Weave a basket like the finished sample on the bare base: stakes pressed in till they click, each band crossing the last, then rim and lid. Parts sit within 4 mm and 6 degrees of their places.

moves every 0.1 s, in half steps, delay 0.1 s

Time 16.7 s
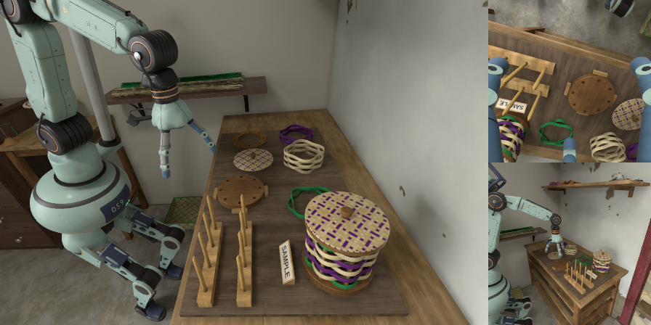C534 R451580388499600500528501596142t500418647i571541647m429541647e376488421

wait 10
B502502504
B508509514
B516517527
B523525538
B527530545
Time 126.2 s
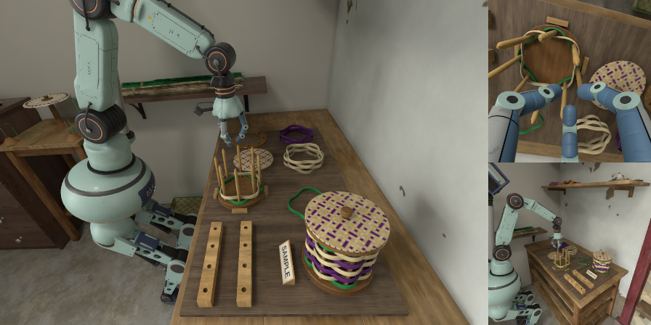C534 R484595433500600499531501595022t500481647i517510646m484509647e408490443

R559520585502486500500
R558524583502484498500
R558528583502484498500
R558530581502486498500
R558532583502486500500
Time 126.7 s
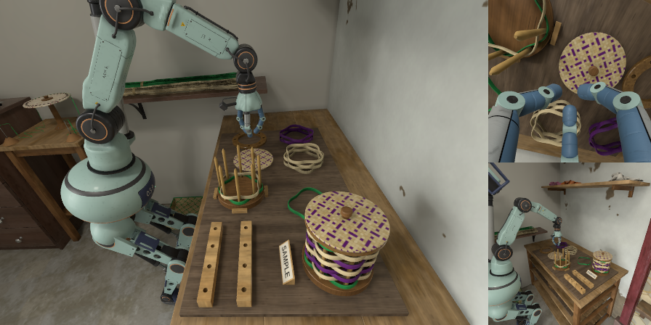C534 R500602456500600500517500598022t500481647i517510646m484509647e423499449

R558532583500486500500
R556532581500486498500
R556532583502486498500
R556532581502486500500
R558532581502486500500
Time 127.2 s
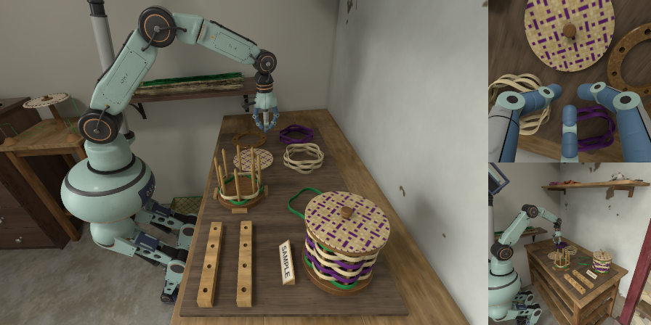C534 R516610479499600499504501600022t500481647i517510646m484509647e438514459

R558532581502486498500
R556532581502486498500
R550528572502488498500
R542526559500490498500
R527524538500492500500
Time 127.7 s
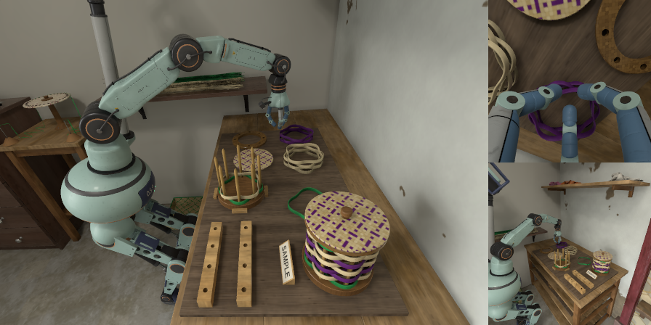C534 R530619499500600499492501600022t500481647i517510646m484509647e450535471

R514522520
R505514507
R502506502502500498500
hold
hold
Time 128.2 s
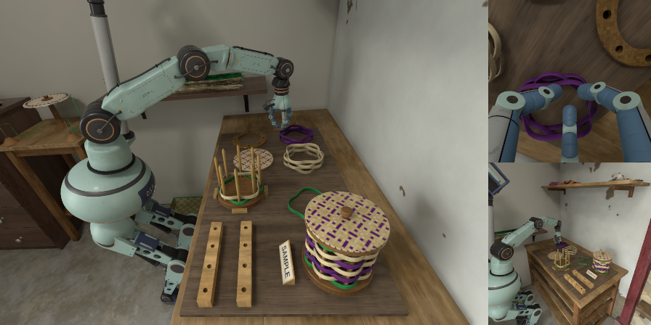C534 R532622502500600500490500599022t500481647i517510646m484509647e452540473

R500508498
R500522500
R498538500
R498548500
R500540500
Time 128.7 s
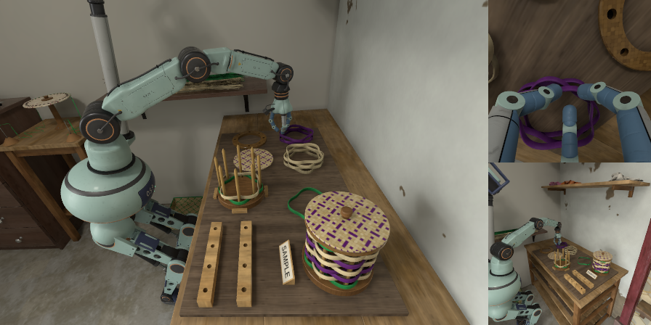C534 R532629502500600500490500599022t500481647i517510646m484509647e453543473

R500528500
R500514500
hold
hold
Rt500505500i497498500m504497500
hold
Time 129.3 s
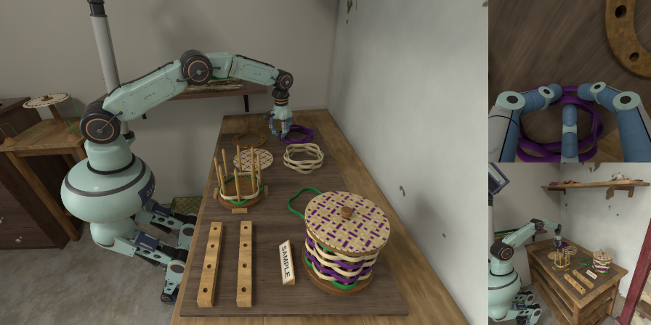C534 R532633502500600500490500599021t500481647i517510646m484509647e454544473

Rt500505500i497498500m505497500
Rt500505500i496498500m505498500
Rt500505500m505498500
Rt500505500i496498500m505497500
Ri496498501m503498500
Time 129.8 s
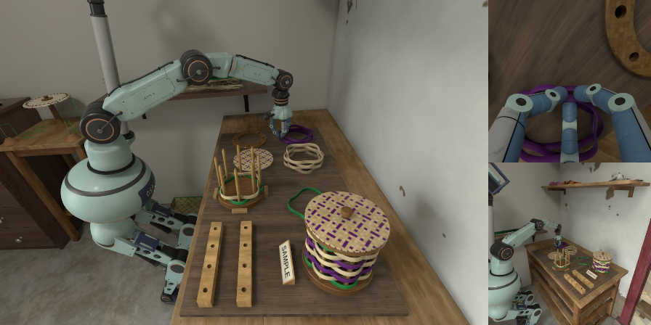C534 R532633502500600500490500599007t500490647i512507646m491506647e454544473

Rt500500499i496498500m500499499
Rt500503498i497499498m505497497
Rt500508496i493496495m511493494
Rt500512494i488494492m516490490
Rt500512494i488494492m517489489
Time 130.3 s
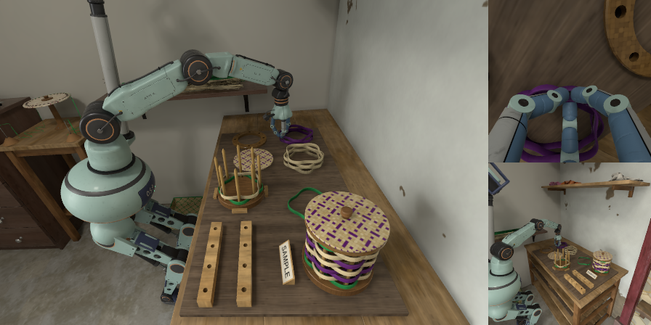C534 R532633502500600500490500599002t500492646i508504645m492506647e454544473

hold
Ri489496494
Rm515488489
Ri489497494
hold
R500498500
R500490500
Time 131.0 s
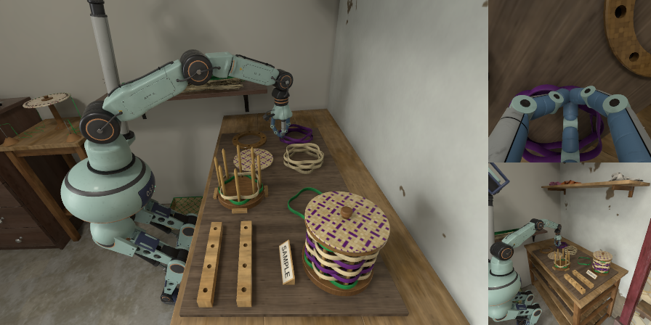C534 R532633502500600500490500599000t500493646i507503645m492506647e454544473

R498478498
R489464486i489498494m515487489
R478452468
R462446448
R451444434
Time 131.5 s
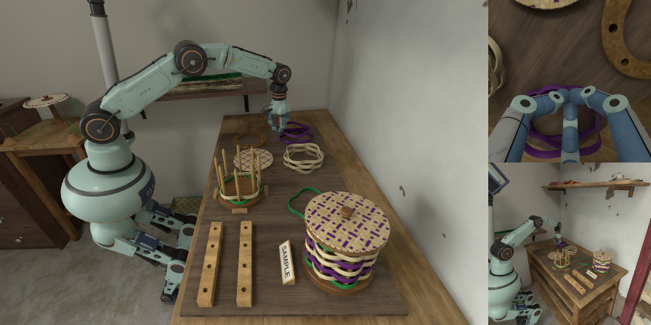C534 R527623495501600500490500599000t500493646i507503645m492506647e449531468

R445444427500500500500i489499495m515486489
R445444427
R445444427500500500500
R447444427
R447444427500500500500
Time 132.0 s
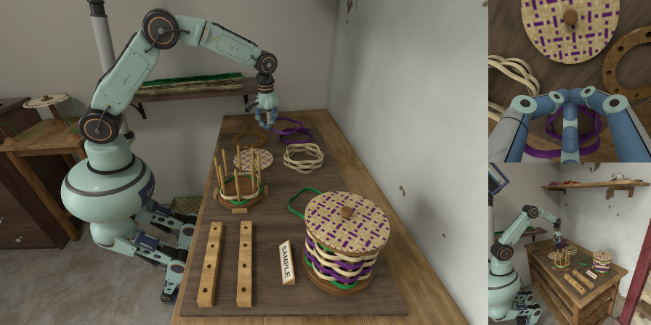C534 R512607475502600501490499599000t500493646i507503645m492506647e434508457

R447446425
R443450423t499510494i489500495m515485488
R442458421500500500500
R442468417
R439478416
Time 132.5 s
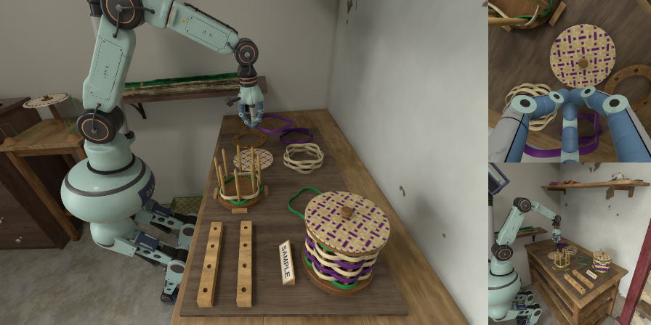C534 R496595453503600502490498599000t500493646i507504645m492505647e416494447

R439488416500500500500
R439494414
R437498414500500500500t499510495i490500496m515485488
R437500412
R437500414
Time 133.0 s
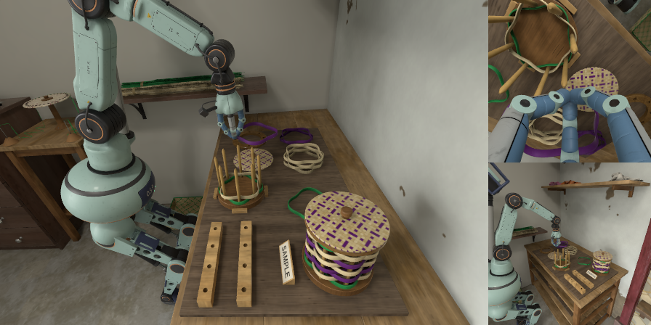C534 R479593429504600503490497599000t500493646i507503645m492505647e402488443

R442500417498500500500
R447500427
R456502439500500500500t499511494i491501496
R473508462
R486512480
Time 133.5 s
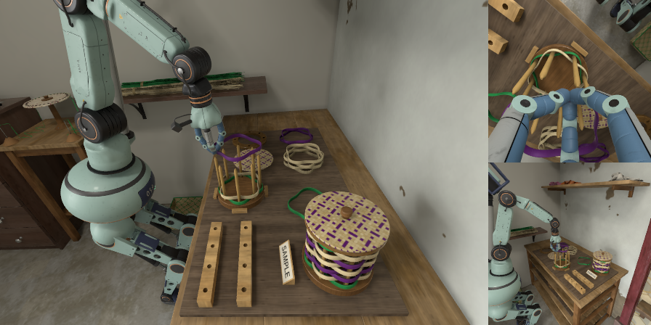C534 R466594412504600504490497599000t500493646i507504645m492505647e396486442

R497510493
Rt499511494i491502496m516484487
Rt499510494
Rt499510494
Rt499510494
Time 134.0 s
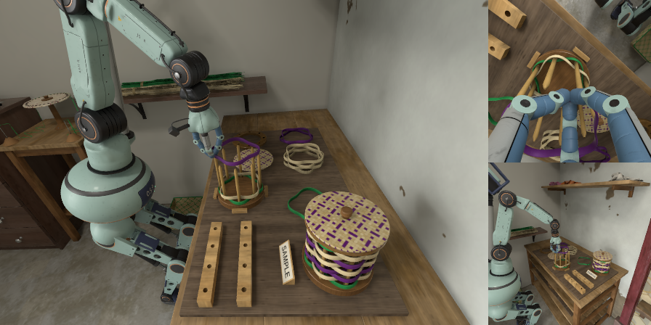C534 R465595411504600503490497599000t500493646i507504645m492505647e396486442

R502506500500500498500t499510495
R504512497t499510495i492502497
R504522497502500498500t499510495
R502530498t499510494
R500534500t499510494i492503497
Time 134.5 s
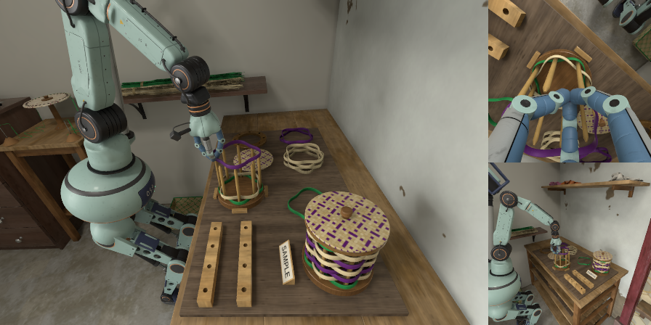C534 R466600410505600504490497599000t500493646i507504645m492505647e399487440

R500536500t499510494
R500544500t499510495
R502550500t499510495
R502558500t499510495
R500564500t498510494
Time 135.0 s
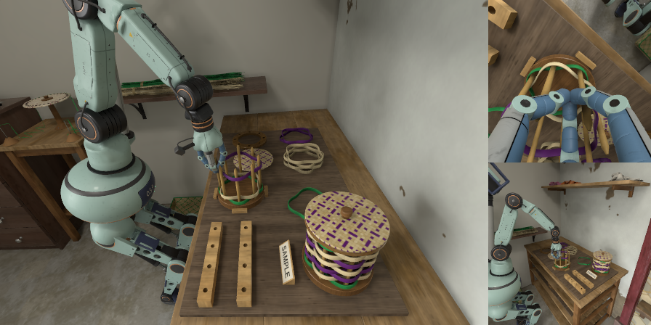C534 R466613410505600504490497599001t500493646i507504645m492505647e406490437

R500556500t498510494
R500546500t498510494
R498530500t498510495
R498518500t499508496i495501498m513489490
R500510500t500503498i498501499m504496497
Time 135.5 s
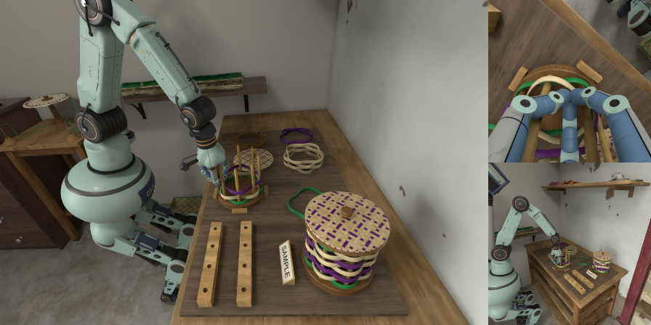C534 R466624411505600504490497599001t500493646i507504645m492505647e413494434

Rt500499500i501501500m499500500
Rt500497500i503502500m497501500
R500500500t500495500i504503500m496502499
Rt500493500i506504501m495502499
Ri504502501m497501499
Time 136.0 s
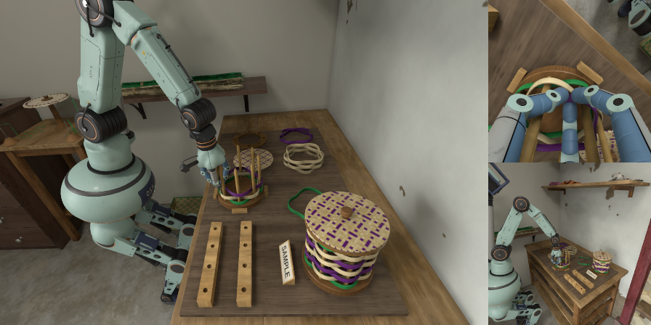C534 R466624411506600504490497599011t500488646i511507645m487508647e414494434

Ri502501501
Ri501500501
hold
R500492500
R500482500498500502500
R500460500
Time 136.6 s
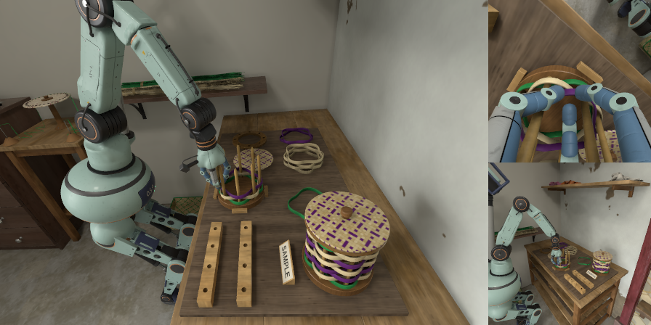C534 R466623411505600504490497599016t500484646i514508646m486508646e413493434

R500440500498500502500
R500420500497500505500
R500406502497500507500t500497500i503502500m498502500
R509410515497502507500
R522418528497506505500
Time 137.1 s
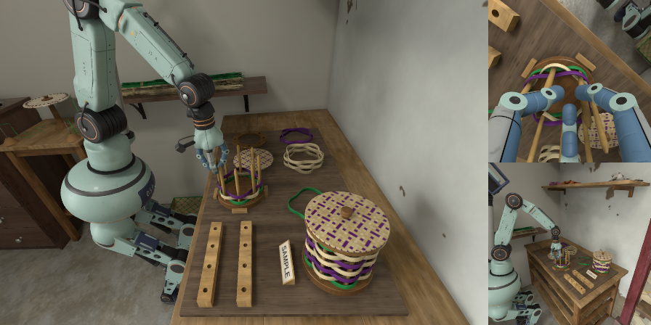C534 R466603411502600501490499600018t500483646i515509646m485509646e401488440

R538448550498510502500
R554482571500512502500
R565500583502514502500
R565502585502514500500
R563502584502516500500
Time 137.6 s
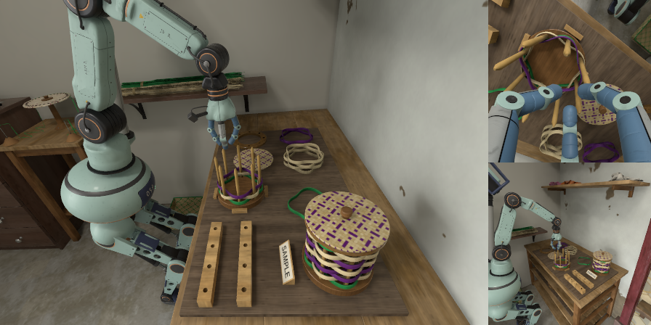C534 R480594428499600499501501600022t500481646i517510647m484510646e406489443

R563502584502516500500
R564504581502514498500
R563508584502514500500
R560516582502514500500
R562524580502514498500
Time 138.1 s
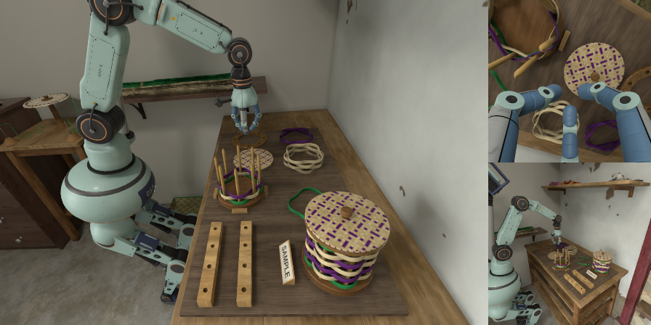C534 R497595451499600500515501599022t500481646i517510647m484510646e420497448

R562534580502516498500
R560540578502514500500
R557544575502514500500
R557548573500514498500
R557548573500512498500
